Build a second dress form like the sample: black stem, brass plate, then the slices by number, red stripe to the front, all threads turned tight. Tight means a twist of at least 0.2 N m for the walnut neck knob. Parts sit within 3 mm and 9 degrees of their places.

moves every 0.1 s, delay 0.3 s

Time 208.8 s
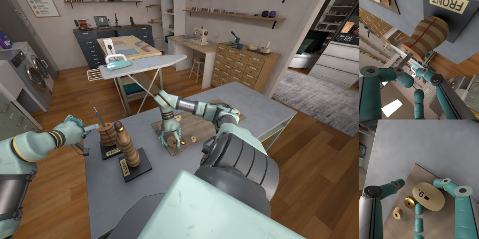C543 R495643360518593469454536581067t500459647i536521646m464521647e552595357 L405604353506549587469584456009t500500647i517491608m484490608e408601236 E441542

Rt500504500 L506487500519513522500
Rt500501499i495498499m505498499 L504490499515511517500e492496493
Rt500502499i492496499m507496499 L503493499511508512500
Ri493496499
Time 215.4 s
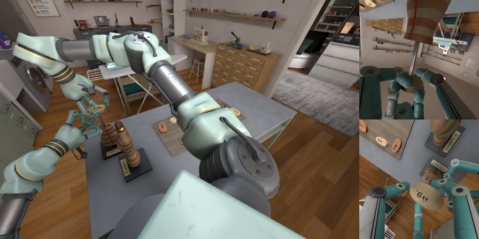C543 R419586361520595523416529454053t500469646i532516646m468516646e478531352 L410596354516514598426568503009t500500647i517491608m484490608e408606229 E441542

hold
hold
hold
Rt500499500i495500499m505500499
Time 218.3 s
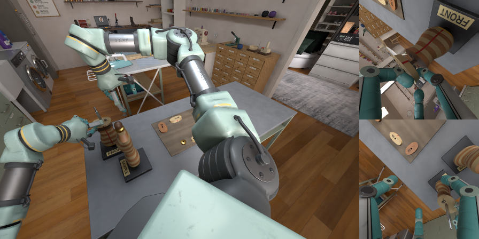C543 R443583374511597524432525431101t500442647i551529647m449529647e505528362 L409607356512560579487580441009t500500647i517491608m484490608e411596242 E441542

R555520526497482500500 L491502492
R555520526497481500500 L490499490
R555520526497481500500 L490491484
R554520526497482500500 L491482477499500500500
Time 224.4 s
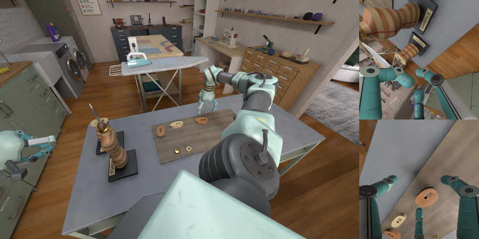C543 R542634421497600507539507408101t500442647i551530647m449530647e575560355 L396590316511577563487564424009t500500647i517491608m484490608e388581218 E441542

hold
hold
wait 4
R499498497500502500500
R497498495500504500500
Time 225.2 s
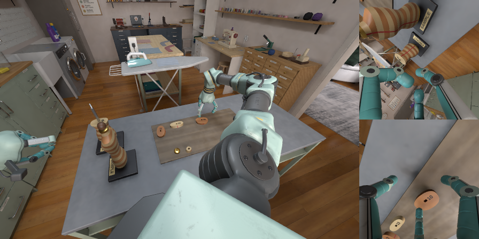C543 R543636421497600507539507408101t500442647i551530647m449530647e575560355 L396590316511577563487564424009t500500647i517491608m484490608e388581218 E441542

R494497491500509500500
R491497488500512500500
R489497486500515500500
R489498486500515500500
R491498488500513500500
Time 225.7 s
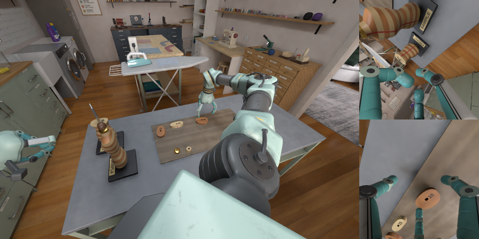C543 R541636420498600507533507406101t500442647i551530647m449530647e575560355 L396590316511577563487564424009t500500647i517491608m484490608e388581218 E441542

R494498491499509500500
R497498494
hold
hold
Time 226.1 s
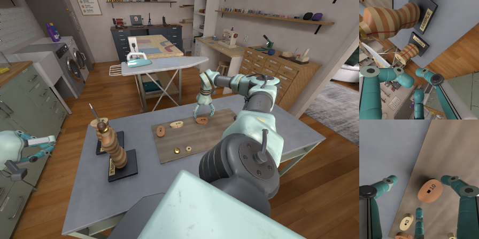C543 R538636416499600507516507401101t500442647i551530647m449530647e577561354 L396590316511577563487564424009t500500647i517491608m484490608e388581218 E441542

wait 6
R501502499501501500500
R501508499
R501515498
R501519498
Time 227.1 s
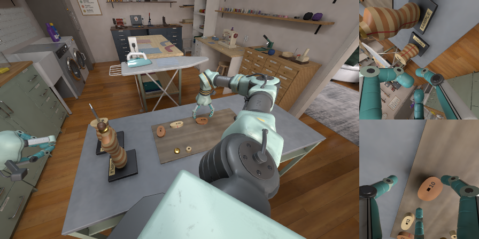C543 R537636415499600506515506401101t500442647i551530647m449530647e577561354 L397590316511577563487564424009t500500647i517491608m484490608e388581218 E441542

R501517499
R501511499t500504500i497498500m503498500
R500505499t500510500i491494500m509494500
R500501498t500503500i496497500m504498500
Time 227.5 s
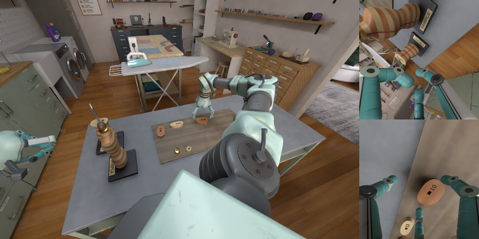C543 R537640415499600507514507401101t500442647i551530647m449530647e576561355 L396590316511577563487564424009t500500647i517491608m484490608e388581218 E441542

R500500498i499499500
Rt500499500i501501500m499501500
Rt500501500
Rt500503500
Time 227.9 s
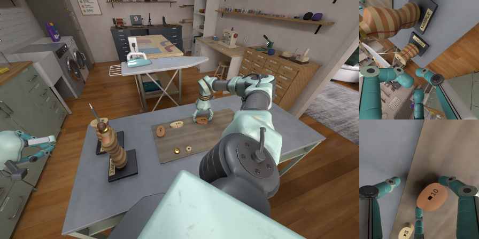C543 R537644416499600507514507401090t500448647i546526647m454526647e574560355 L397590316511577563487564424009t500500647i517491608m484490608e388581218 E441542

Rt500504500
Rt500504500
Rt500502500i495498500m504498500
Rt500503500i493496500m507496500
hold
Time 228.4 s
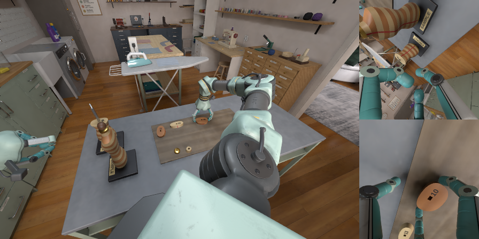C543 R537644416499600507514507401091t500449647i547527647m453527647e574560356 L396590316511577563487564424009t500500647i517491608m484490608e388581218 E441542

Rt500504499i492496499m508496499
hold
Rm508497499
R501496498t500498500i496501500m504500500
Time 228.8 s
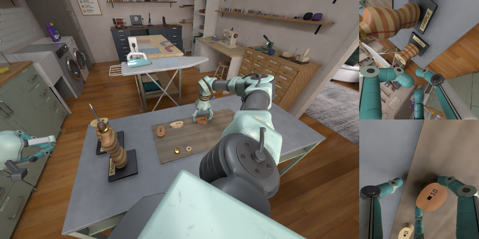C543 R537644416499600507514507401084t500453647i546524647m455525647e574560356 L397590316511577563487564424009t500500647i517491608m484490608e388581218 E441542

R500493498i495501500m505501500
R499487498t500497501
R496481497i494501500m506500500
R489473494i493500500m507500500
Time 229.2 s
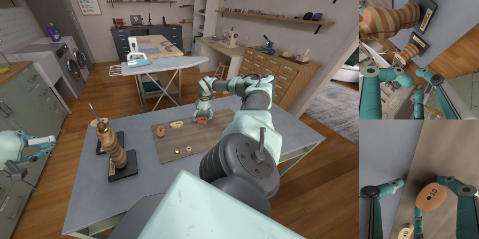C543 R537644416499600507514507401083t500454646i546524647m455524647e574560355 L397590316511577563487564424009t500500647i517491608m484490608e388581218 E441542

R479468490500499500500i492500500m508500500
R466465486500498500500m509499500
R455465483500498500500i491499500
R448466481500498500500i490499500m510498500
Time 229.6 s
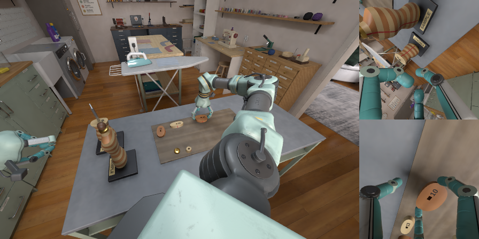C543 R534636414499600507514507401085t500452647i545525647m455525647e576560355 L396590316511577563487564424009t500500647i517491608m484490608e388581218 E441542

R444466480500498500500i489498499m510498499
R444466480500497500500m511498499
R443466480500497500500i488498499m512498499
R444466479500497500500i488498499
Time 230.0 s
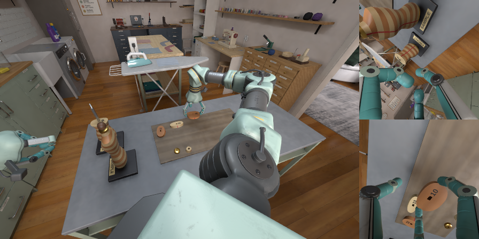C543 R517625409499600507516507402085t500452647i545525647m455525647e571557358 L396590316511577563487564424009t500500647i517491608m484490608e388581218 E441542

R443466479i487497499m513498499
R444466479500498500500
R443466479500497500500i486497498m514497498
R444466479i485497498m515497498
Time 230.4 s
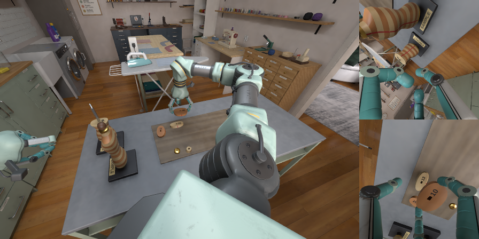C543 R497614402499600508520508402085t500452647i545525647m455525647e560553363 L397590316511577563487564424009t500500647i517491608m484490608e388581218 E441542

R443466479500497500500
R444466479i484497498m516497498
R444466479499497501500
R444466479i483497498m517497498
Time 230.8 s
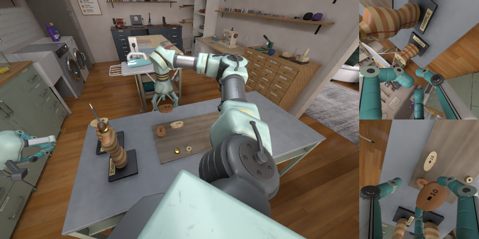C543 R480604396499600508522508403084t500452647i545525647m455525647e549548366 L397590316511577563487564424009t500500647i517491608m484490608e388581218 E441542

R444467479500497501500
R443467479500498500500i482497498m518497498
R443467479501497500500
R444467479i481497498m519497498
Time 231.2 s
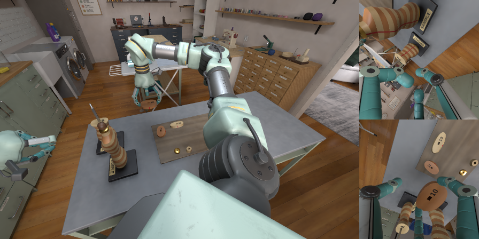C543 R460593390498600507525507403084t500452647i545525647m455524647e532541368 L397590316511577563487564424009t500500647i517491608m484490608e388581218 E441542

R445469479500498500500
R446474479500498500500i480496497m520497497
R446480480i479496497
R447487480m521496497
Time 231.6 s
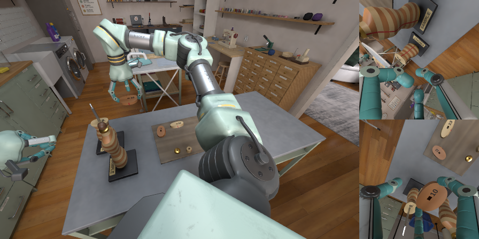C543 R440582383498600507528507404084t500452647i545525647m456525647e513533366 L397590316511577563487564424009t500500647i517491608m484490608e388581218 E441542

R449492481i478496497
R453494482m522496497
R460495484i477496497
R470496487m523496497
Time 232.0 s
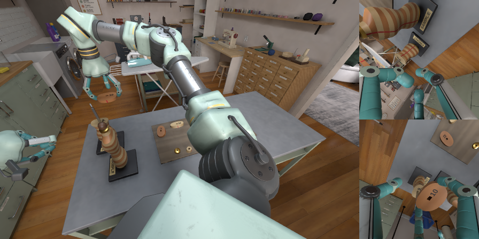C543 R421576377499600507529507405084t500452647i544524646m456524646e493527358 L397590316511577563487564424009t500500647i517491608m484490608e388581218 E441542

R481497491i476496497
R491498494m524496497
Ri476496496m524496496
Ri475496496m525496496
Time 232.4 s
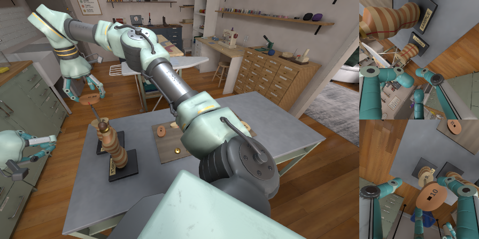C543 R408575372499600507529507405084t500452647i544524646m456524646e478527350 L397590316511577563487564424009t500500647i517491608m484490608e389581218 E441542

hold
Ri474496496m526496496
hold
Rm527496496
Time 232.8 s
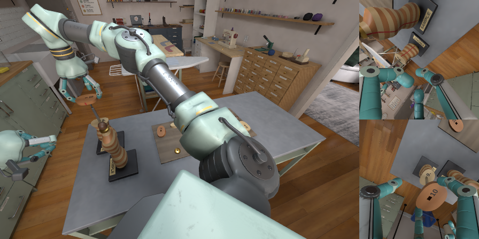C543 R406574372498600507529507405084t500452647i544524647m456524646e475527347 L397590316511577563487564424009t500500647i517491608m484490608e389581218 E441542

Ri473496495
Rm528495495
Ri472495495
Rm529495495
Ri471495495
hold
Ri470495494m530495494
hold
R502499498m531495494
Ri469495494
hold
R502499498m532495494
Ri468495493m532495493
Rm533495493
Ri467495493
R501500498499500500500
R501503498498500500500i466495493m534495493
R501507498497500499500
R502511499496499499500i465495492m534495492
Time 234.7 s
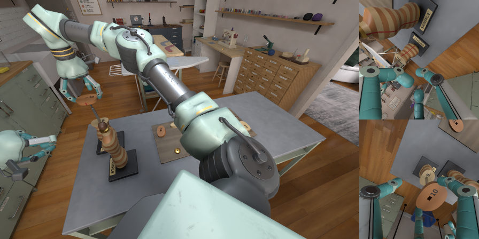C543 R406575372498600507529507405083t500452647i544524647m456524647e475527348 L397590316511577563487564424009t500500647i517491608m484490608e389581218 E441542

R502515499m535495492
R502519499i465494492
R502522498i464494492
R502525498m536495492
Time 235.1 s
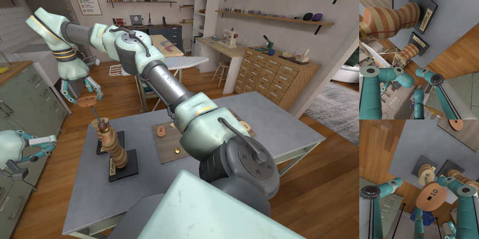C543 R406578372499600503530503405083t500452647i544524647m456524647e474530348 L397590316511577563487564424009t500500647i517491608m484490608e389581218 E441542

R502526498i464494491
R502528498i463494491m536494491
R501528498m537494491
R501528498
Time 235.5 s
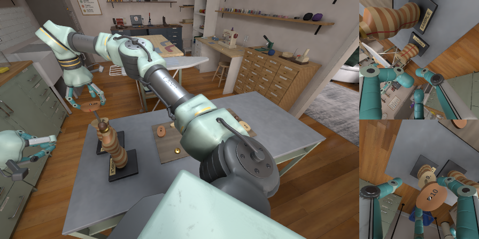C543 R406585372499600502530503405083t500452647i544524647m456524647e475533350 L397590316511577563487564424009t500500647i517491608m484490608e389581218 E441542

R501526498m538494491
R502524498i462494490
R502519498m538494490
R502513498i461494490m539494490
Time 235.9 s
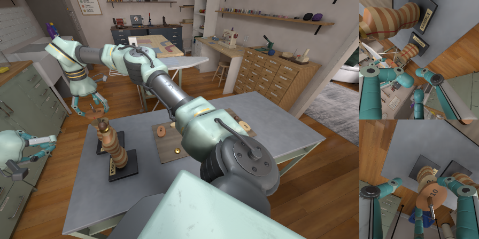C543 R406596372499600502530503405083t500452647i544524647m456524647e476541352 L397590316511577563487564424009t500500647i517491608m484490608e389581218 E441542

R501507498
hold
Rm540494490
R501498498500500500500i460494489m540494489
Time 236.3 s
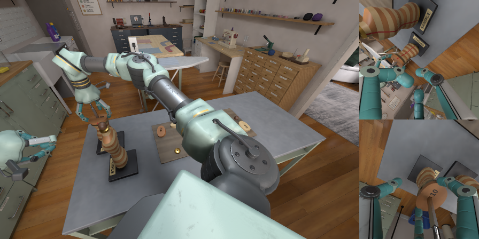C543 R406603372499600502530503405083t500452647i544524646m456524646e476544353 L397590316511577563487564424009t500500647i517491608m484490608e389581218 E441542

hold
Rm541494489
Ri459494489
Rt500491500i466499493m534499493
Rt500488500i470501495m531501495
Ri471502495m529502495
Ri472502496m528503496
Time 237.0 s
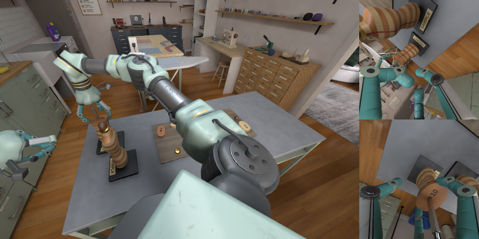C543 R406604372499600502530502405083t500452647i544524646m456524647e476544353 L397590316511577563487564424009t500500647i517491608m484490608e389581218 E441542

Ri474502496m527503496
Ri475502496m526503496
Ri477503497m524503497
Ri478503497m523503497
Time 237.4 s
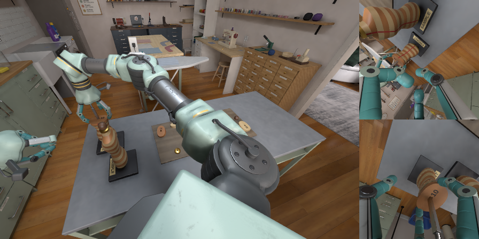C543 R406604372499600502530503405093t500440647i544527647m456527647e476544353 L397590316511577563487564424009t500500647i517491608m484490608e389581218 E441542

Ri480503497m521504497
Ri481503498m520504498
Ri483504498m518504498
Ri484504499m517504498
Ri486504499m516505498
Ri487504499m514505499
Ri489504499m513505499
Ri490504499m511505499
Ri491505499m510505499
Ri493504499m509505499
Ri493504499m508504499
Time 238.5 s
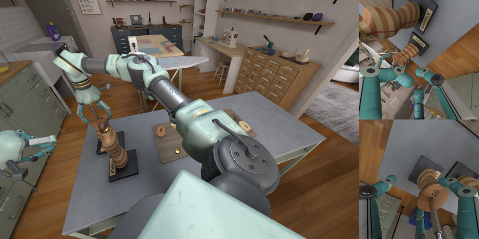C543 R406604372499600503530503405096t500440647i545529647m455529647e476544353 L397590316511577563487564424009t500500647i517491608m484490608e389581218 E441542

Ri495501500m507503499
Ri497500500m505502499
Ri499498500m503500499
Ri500497500m502498500
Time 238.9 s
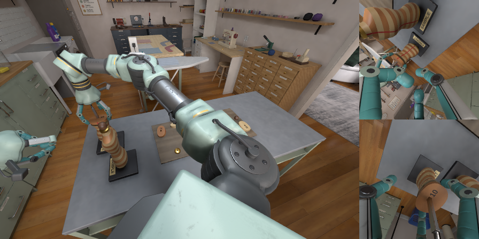C543 R406604372499600502530503405099t500440647i544535646m456536646e476544353 L397590316511577563487564424009t500500647i517491608m484490608e389581218 E441542

Ri500497500m501497500
Ri501497500m500497500
Ri501500500m499497501
Ri502500500m498497501
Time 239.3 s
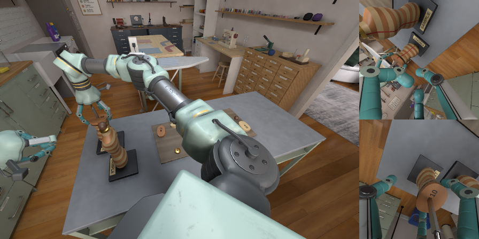C543 R406604372499600502530502405100t500440647i545534647m456536646e476544353 L397590316511577563487564424009t500500647i517491608m484490608e389581218 E441542

Ri504498500m497497501
Ri505498500m497497500
Rm495497500
hold
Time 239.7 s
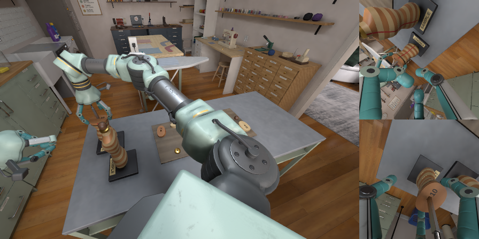C543 R406604372499600502530502405101t500440647i548532647m453533647e476544353 L397590316511577563487564424009t500500647i517491608m484490608e389581218 E441542

hold
Ri501500500
hold
R502496498
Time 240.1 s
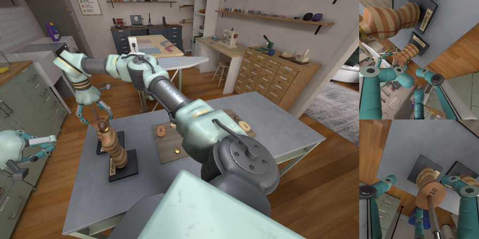C543 R406604372499600502530502405103t500440647i551530647m449530647e476544353 L397590316511577563487564424009t500500647i517491608m484490608e389581218 E441542

R502492498
R501484498
R501475498
R501466498
R501458498
R502455498
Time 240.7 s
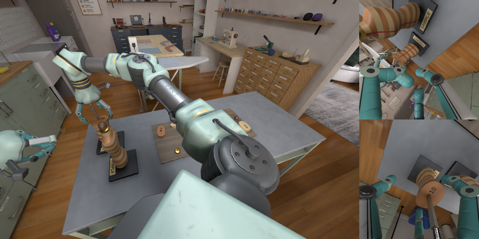C543 R406601372499600502530502405104t500440647i552530647m449529647e476542353 L397590316511577563487564424009t500500647i517491608m484490608e389581218 E441542

R503454498
R509460498500498500500
R518470500500496500500
R532484503500493500500m499501500
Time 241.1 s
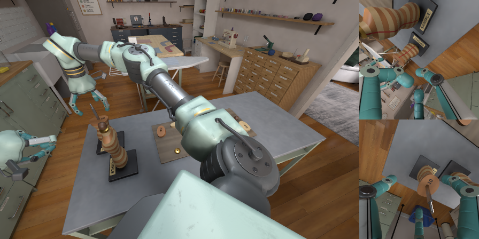C543 R406589372499600502530503405104t500440647i552530647m449529647e475535351 L397590316511577563487564424009t500500647i517491608m484490608e389581218 E441542

R545499505500490500500
R554510506500487500500
R559516507500486500500
R561517507500486500500
